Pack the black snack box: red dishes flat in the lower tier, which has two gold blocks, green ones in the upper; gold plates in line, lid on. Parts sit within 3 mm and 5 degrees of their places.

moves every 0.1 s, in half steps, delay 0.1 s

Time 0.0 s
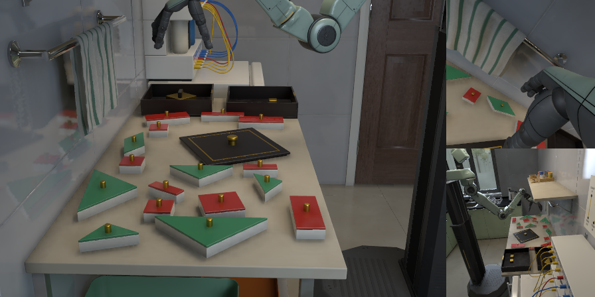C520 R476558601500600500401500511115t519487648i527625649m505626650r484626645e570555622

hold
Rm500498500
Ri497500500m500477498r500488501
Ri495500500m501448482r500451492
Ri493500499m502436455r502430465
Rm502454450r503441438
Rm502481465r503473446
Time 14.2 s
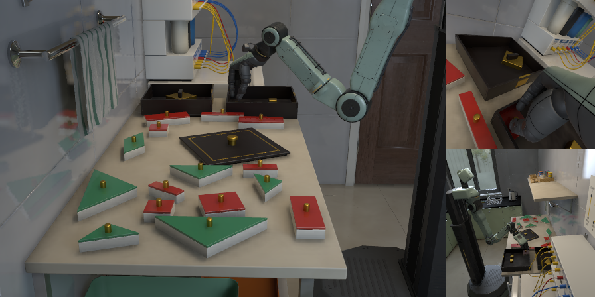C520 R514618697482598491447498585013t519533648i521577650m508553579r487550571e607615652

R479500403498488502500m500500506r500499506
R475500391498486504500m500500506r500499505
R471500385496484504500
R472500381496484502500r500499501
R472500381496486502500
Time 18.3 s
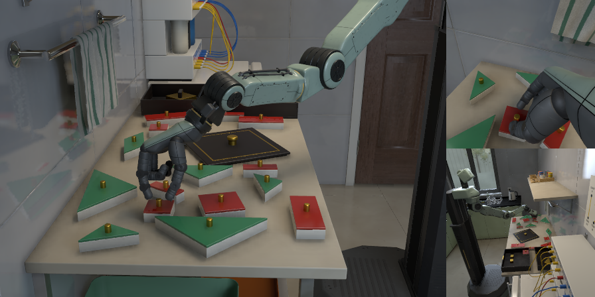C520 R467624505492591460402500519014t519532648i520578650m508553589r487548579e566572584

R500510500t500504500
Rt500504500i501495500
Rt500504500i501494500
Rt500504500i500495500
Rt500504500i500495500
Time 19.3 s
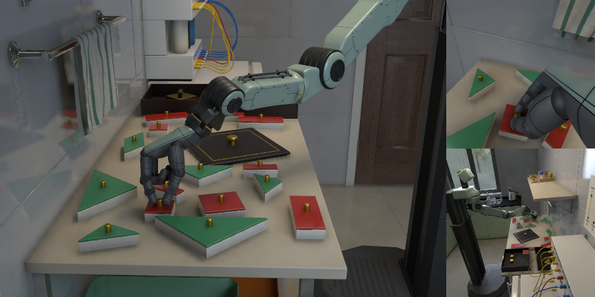C520 R467627505492591460402500519001t519540648i522567650m508553587r487549578e566572584

Rt501508498i502491497m500500496r500500497
Rm500500496r500500497
Rm500500496r500500497
Rm500500496r500501497
R500498500m500500496r500501497
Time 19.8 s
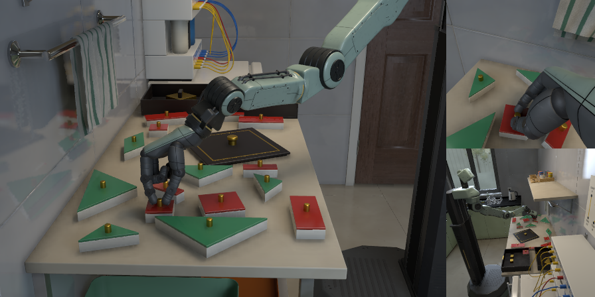C520 R467626505492591460402500519001t519540648i523567650m508553581r487548573e566572584

R502488502
R502476506i500492498m500501497r500501497
R505458518
R510442533
R516442547t502508498r500502499
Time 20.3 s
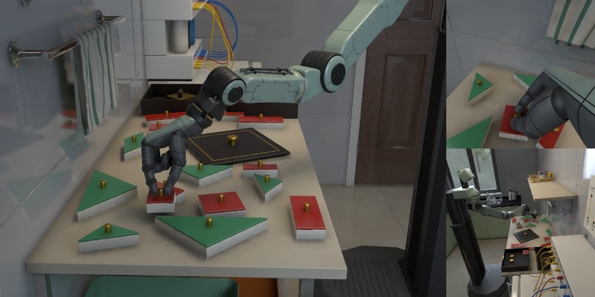C520 R468619508492591460402500519001t519540648i522567651m508554576r486550568e567574585

R519452559
R519462567
R522470575
R528484593
R533496608
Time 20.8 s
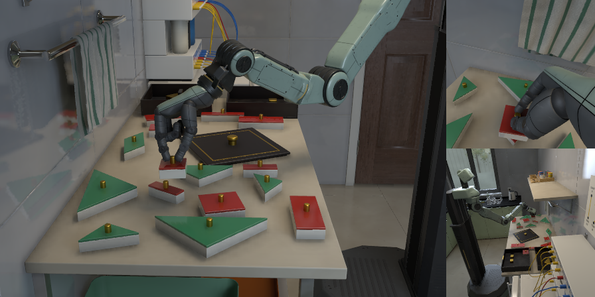C520 R474608526492591460402500519002t520540648i522567651m508554576r486552568e572587595

R537500618
R536500622
R536500622
R538502622502500498500
R538502622
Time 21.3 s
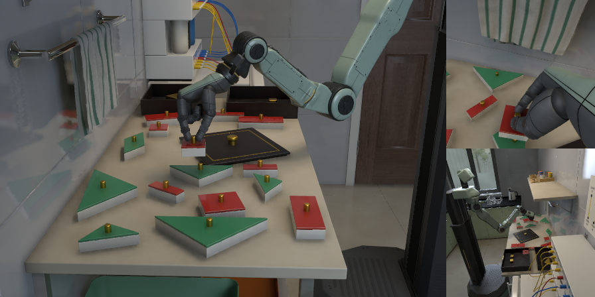C520 R484608558492591459402499519002t520540648i522567651m508554576r486552568e582602613

R536502622
R536502624
R538502622
R538500622
R538500622
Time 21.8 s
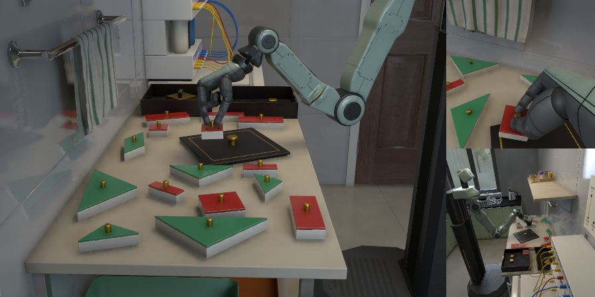C520 R494608589492591460402499519002t520540648i522567651m508554576r486552568e594611630

R536500624
R536502624
R538502622
R538502622
R538500624
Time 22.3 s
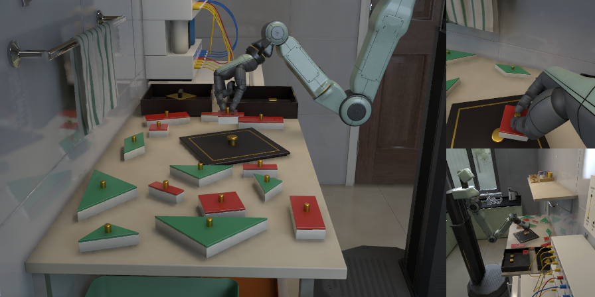C520 R505608622492591460402500519002t520540648i522567651m508554576r486552568e604615642

R538502624
R536502622500502498500
R536500622
R538500624
R538500624
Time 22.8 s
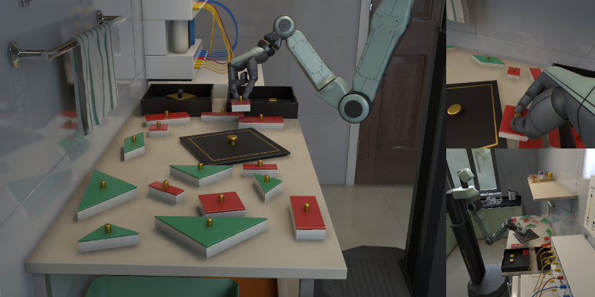C520 R516608655492591459402500520002t520540648i522567651m508554576r486552568e609616651

R536500624
R536502622
R537500616
R533500602
R522504575502502500500
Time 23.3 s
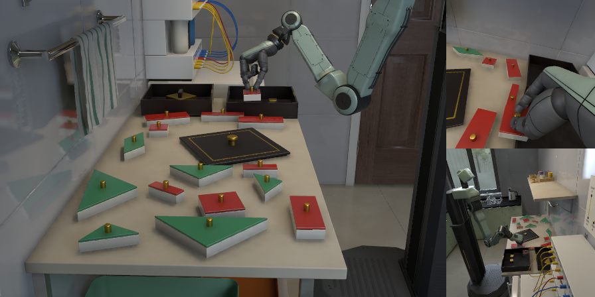C520 R527608691492591459402500520002t520540648i522567651m508554576r486552568e608613664

R514506549
R507508522
R502508506
R500506500
R500502500
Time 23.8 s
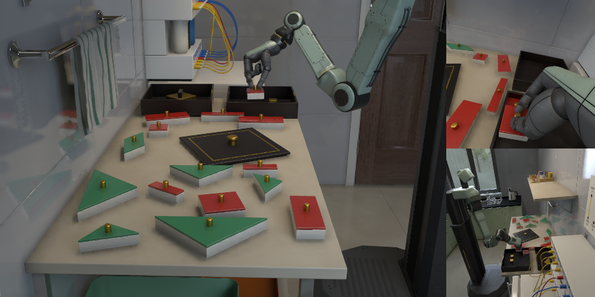C520 R530610701491591460402500521002t520540648i522567651m508554576r486552568e608612669

hold
hold
R500512500500502502500
R500522500500504506500
R500528498
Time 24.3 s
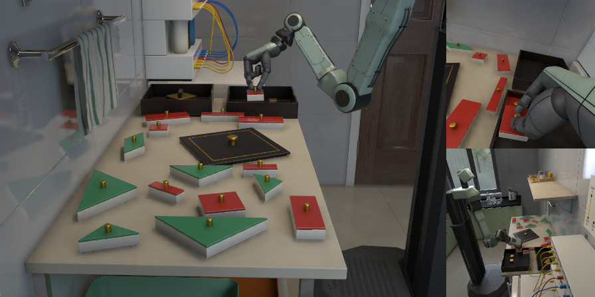C520 R530612701490591460402499522002t520540648i522567651m508554576r486552568e609612668

R498528498500502502500
R498530498
R500528498
R500526498
R498522498
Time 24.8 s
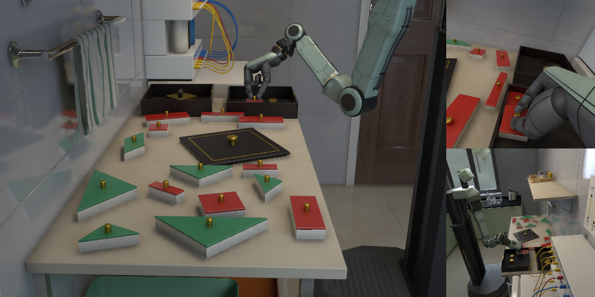C520 R530620700488591460403497523002t520540648i522567651m508554576r486552568e613614663

R494518498
R492516498
R496514498
R500508498
R500502500
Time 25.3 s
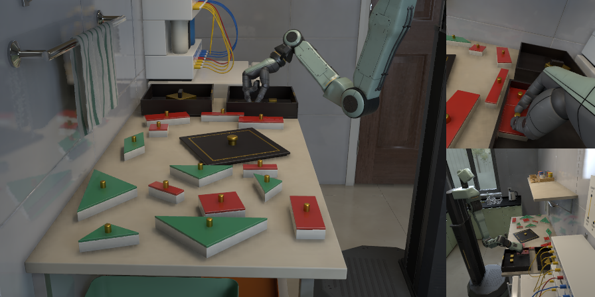C520 R528625700488591460403497523002t520540648i522567651m508554576r486552568e614615661

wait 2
R500502500t502506499i501494498
Rt500502499i500498499
Rt500499500i500501500
R500500500
R500492500t500499500i500501500
R500480498t500499500i500501500
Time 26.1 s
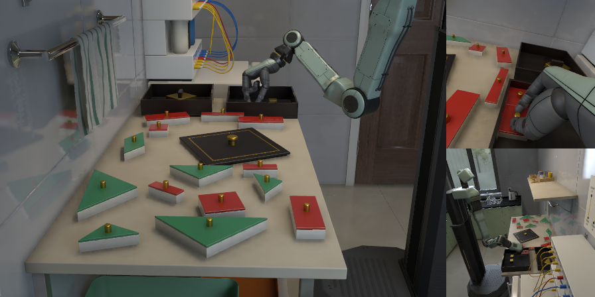C520 R528625700488591460403497523004t520539648i522568651m508554576r486552568e614615661

R494468494t500497500i499503500
R483464487502502498500t500494500i499508500m500499503r500498503
R461476472506504498500t500491500i498512499m500497505r500497507
R438490455510506498500t500491500i499511499m500499509r500497508
R419498442512508497500t500495500i499507500m500501506r500499507
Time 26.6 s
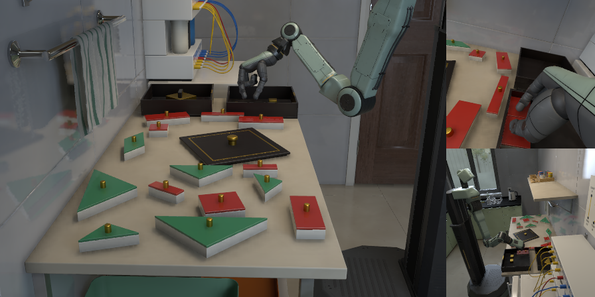C520 R524618696488592462403497524013t519532648i521576650m508552579r487550571e611614662

R407498434514508495500t500499500m500500504r500500505
R401498429514510495500t500501500m499500503
R399498427514510497500t500502500r500500502
R399498427516510497500m500500503
R401498427516510495500
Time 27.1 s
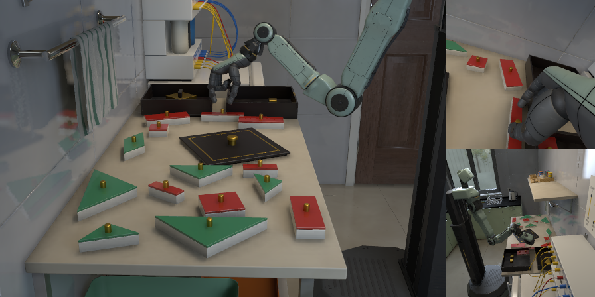C520 R499618679491596475405499532020t519529648i520583650m508552587r487549579e598612657

R401498427514510495500m500501502
R399500427514510495500
R397500427514510495500
R399498427514510495500
R407498432514508495500
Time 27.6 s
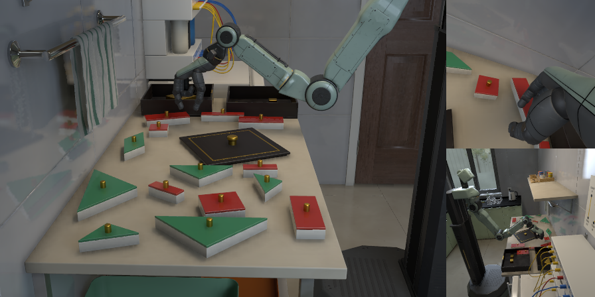C520 R471618660496599490409500541019t519529648i520583650m508553589r487549579e577603648

R417500440512508497500
R440506457508506498500
R461512474506504500500
R482516489504502500500
R494514498
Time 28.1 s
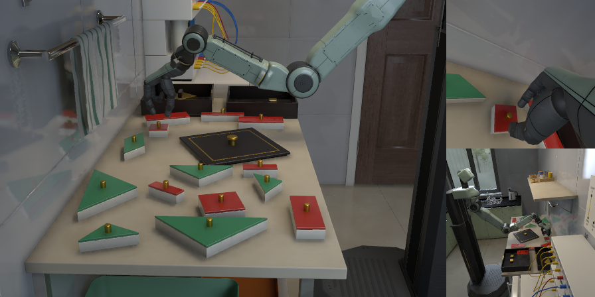C520 R451619646500600500411500547019t519529648i520583650m508553589r487549579e561591639

hold
hold
hold
R500514502t500503500i500495500
R500526502498500500500t500504500i501494500
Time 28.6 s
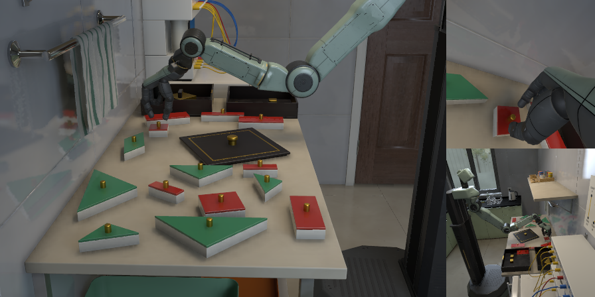C520 R451621646500600500412500547019t519529648i520583650m508553589r487549579e561591639

R500526500t500504500i501494500
R498518500t500504500i501494500
R500512500t500503500i500494500
Rt500503500i501494500
Rt500503500i501494500
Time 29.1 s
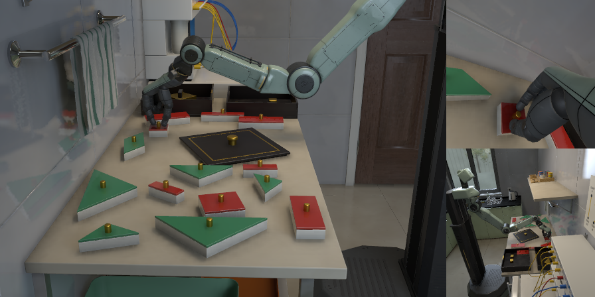C520 R450626646500600499412500547010t520535648i521575651m508553589r487549579e562592639

Rt500504500i501494500
Rt500504500i501494500
Rt500504500i501493499
Rt500502499i500496498
Rt500505498i500493497m500500498r500500498
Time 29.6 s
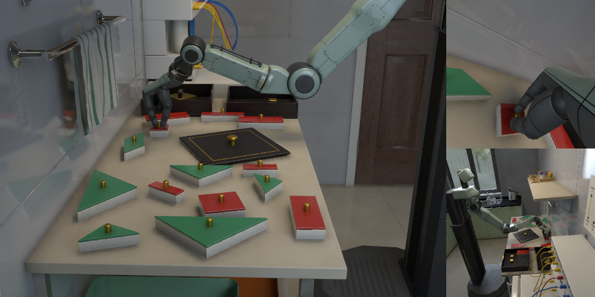C520 R451626646500600499412500547002t520539649i522567651m508553589r487549579e562592639

Rt500509497i501491496m500500496r500500496
Rt501509498
Rm500500496r500500497
R500498500i501492498m500500496r500500497
R500488500m500500496r500500497
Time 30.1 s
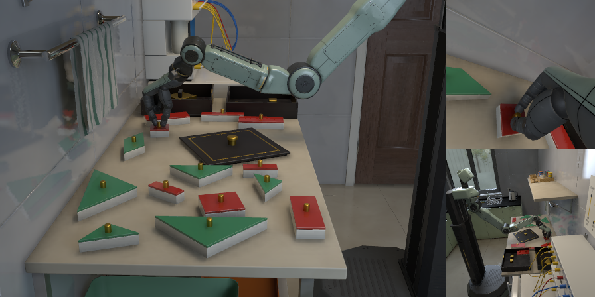C520 R451627646500600499412500547001t519539648i522566650m508553585r487549575e562593639

R504474502m500500496r500501497
R516448511m500500496r500501497
R533426520500502500500
R560428535m500500497r500501497
R584442548500504498500
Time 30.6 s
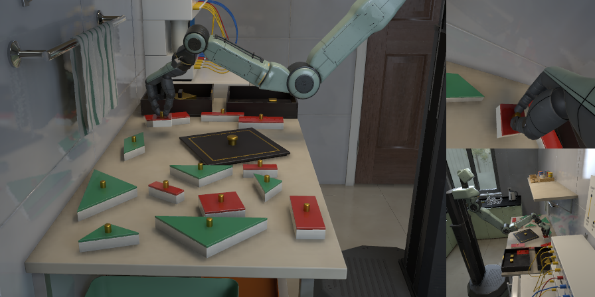C520 R454616648499600499412500547001t519539648i522566651m508553579r487550571e562593640

R599466559500504498500m500501498r500501498
R609488565500504498500
R613500565500504498500
R615500565500504498500
R615500565500504496500
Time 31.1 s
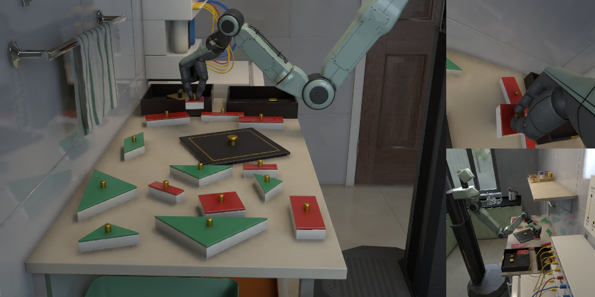C520 R481608664498600500414499550002t519539648i522566651m508554576r487551568e578604646

R613502565500504496500
R613502567500504496500
R615500567500504498500
R615500565500504498500
R613502563500504496500
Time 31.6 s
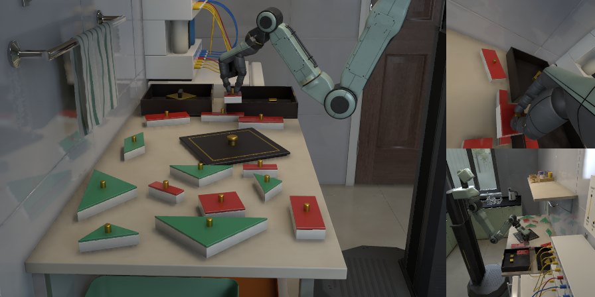C520 R513608682499600499416499554002t519539648i522566651m508554576r487551568e598613651

R609502563502504496500
R601502559502504498500
R578502546500504498500
R553504531
R527508515
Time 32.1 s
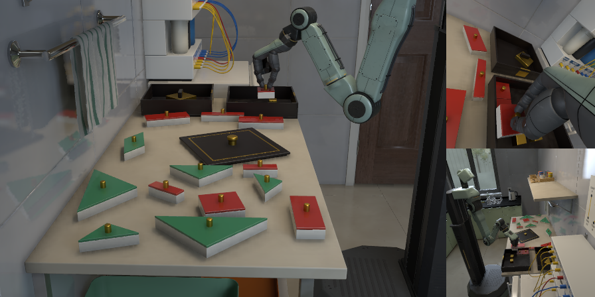C520 R539608696499600500417499556002t519539648i522566651m508554576r487551568e614616652

R510512506
R502508502
hold
hold
R498510500500500502500
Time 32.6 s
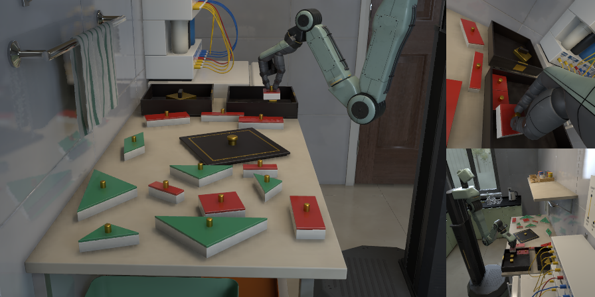C520 R544610699500600500418500557002t519539648i522566651m508554576r487551568e617617652

R498522500
R498528496
R498528494
R500524494
R500520498
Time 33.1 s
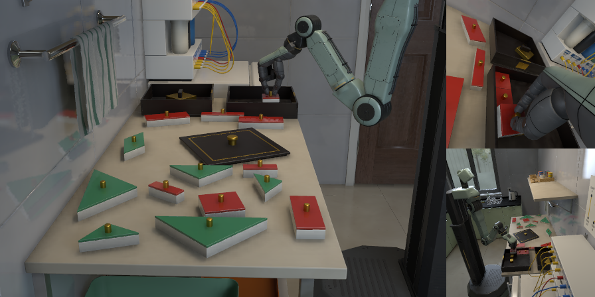C520 R544616699499600500418499557002t519539648i522566651m508554576r487551568e621618648

R500516500500500502500
R500512500
hold
hold
hold
